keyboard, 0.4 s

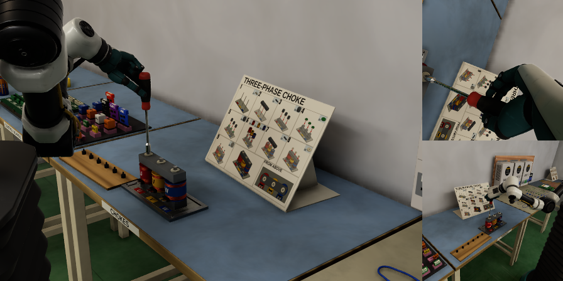R -180 388 1379, 75 65 -13, 0 19 98, 23, tips 14 31 123, 23 70 124, 6 69 125, -10 43 56, -22 42 51. Base. Camera 663, 0 35 94, 100 1 0

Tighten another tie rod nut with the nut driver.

> d1 e2 x15
